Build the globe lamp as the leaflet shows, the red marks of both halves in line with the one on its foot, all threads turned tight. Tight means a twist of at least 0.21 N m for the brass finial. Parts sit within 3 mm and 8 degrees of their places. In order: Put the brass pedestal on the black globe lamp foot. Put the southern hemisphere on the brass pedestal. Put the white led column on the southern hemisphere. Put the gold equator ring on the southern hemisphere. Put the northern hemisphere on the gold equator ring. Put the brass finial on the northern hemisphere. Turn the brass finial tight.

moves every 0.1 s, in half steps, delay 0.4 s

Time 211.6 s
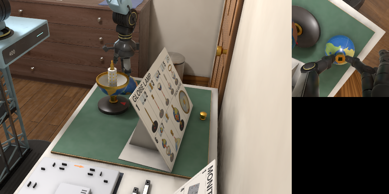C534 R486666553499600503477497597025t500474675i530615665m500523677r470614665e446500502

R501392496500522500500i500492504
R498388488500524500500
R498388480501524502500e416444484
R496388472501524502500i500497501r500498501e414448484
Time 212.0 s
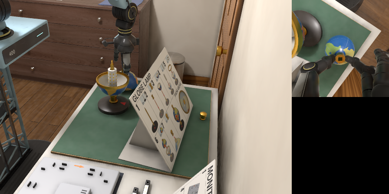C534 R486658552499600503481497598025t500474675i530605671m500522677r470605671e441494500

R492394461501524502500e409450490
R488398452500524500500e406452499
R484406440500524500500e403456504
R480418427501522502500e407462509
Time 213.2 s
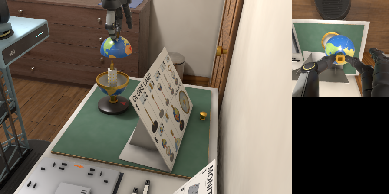C534 R478606521501600503524497597025t500474675i530595676m500522677r470599675e389465497

R500520500
R498506501
hold
R500498500
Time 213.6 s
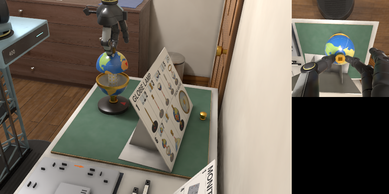C534 R475618512500600503524497597025t500474675i530595676m500522677r470599675e394468491

hold
hold
hold
R500510500502500499500
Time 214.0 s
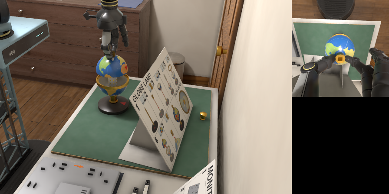C534 R475621512501600503524497597025t500474675i530595676m500522677r470599675e396469490

R502520499504498499500
R501528498
R501528498
R500528500
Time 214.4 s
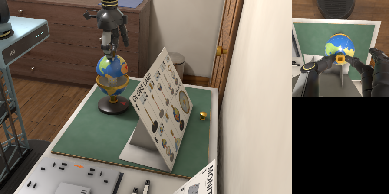C534 R475621512501600503524497597025t500474675i530595676m500522677r470599675e396469490

R500526500
R500518500
hold
hold
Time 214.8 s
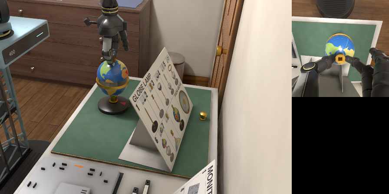C534 R476627512501600504523495597025t500474675i530595676m500522677r470599675e400472487

hold
hold
hold
hold
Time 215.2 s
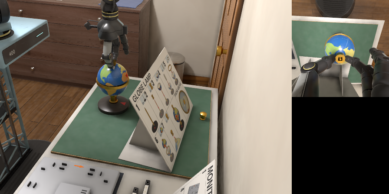C534 R476630512501600504523495597025t500474675i530595676m500522677r470599675e403473486

R500500500
R500504500
R500506500
R500506500
R500506500
R500506500
R500504500
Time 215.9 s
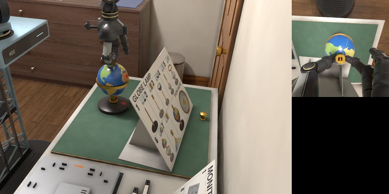C534 R476631512501600504523495597025t500474675i530595676m500522677r470599675e403473486

hold
hold
hold
hold
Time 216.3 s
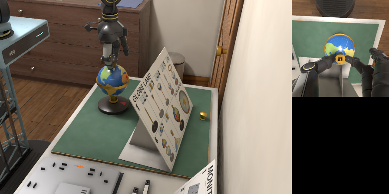C534 R476632512501600504523495597025t500474675i530595676m500522677r470599675e404474486

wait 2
R500500500t500509497m500486496r500499500
Rt500499500m500499500r500501500
Rm500501500r500501500
hold
Rt500499500r500499500
Rm500500499
Rt500495500i500502499m500505500r500501499
Rt500490500i500515492m500510500r500514492
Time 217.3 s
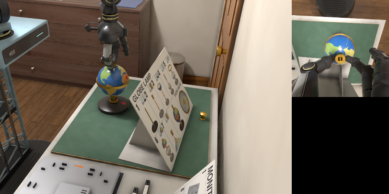C534 R476632512501600504523495597028t500473676i530595676m500524678r470600675e404474486

Rt500488500i500517491m500513501r500516490
Rt500492500i500516490m500509500r500515490
Ri500515489r500511491
R500496500i500513490m500501500r500510492
R500482500r500508494
R504470499r500505496
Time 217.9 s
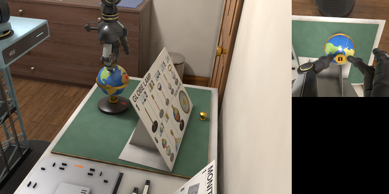C534 R476632512501600504523495597045t500464676i530607670m500533678r470609669e404474486

R518468497i500502498
R542468494500498500500r500501499
R569460488e516512483
R586450487498498501500e525518480
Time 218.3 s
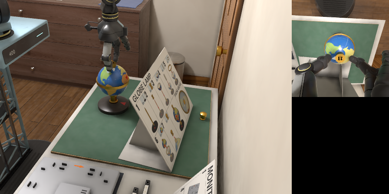C534 R476631512501600504523495597054t500461676i530623659m500537678r470623659e403473486

R595448484498498501500
R602452484498496501500
R606458483
R607466482
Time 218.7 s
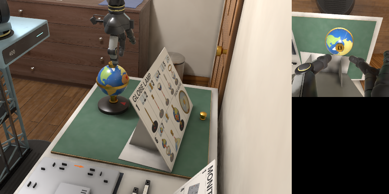C534 R484623511501600504522495597054t500461676i530624657m500537678r470623659e403474485

R610480484498498499500
R610500484498496499500
R608524484
R600546485498496499500
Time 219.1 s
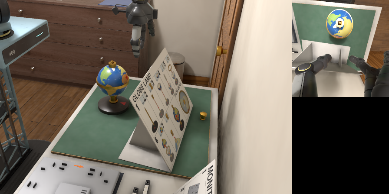C534 R505613507500600504520496598054t500461676i530624657m500537678r470623658e412479481

R590566488
R581582490
R570592491499498496500
R563596494499496496500e565580495
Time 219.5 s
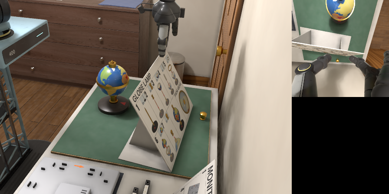C534 R529612504500600503518497598054t500461676i530625657m500537678r470623658e428491478

R559598495497496497500e562582498
R555602494498496499500
R551604497
R549604496499496496500
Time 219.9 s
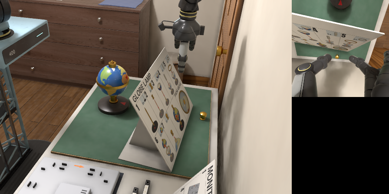C534 R546628502499600502516498599054t500461676i530625657m500537678r470623658e445508477

R547600496
R541590496497498497500
R532570497
R522544498499498498500
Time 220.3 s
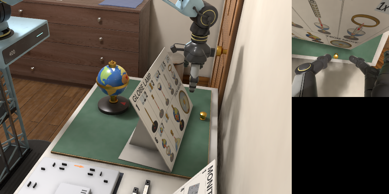C534 R558649501498600502514499599054t500461676i530625657m500537678r470623658e459527477

R510520497
hold
hold
hold
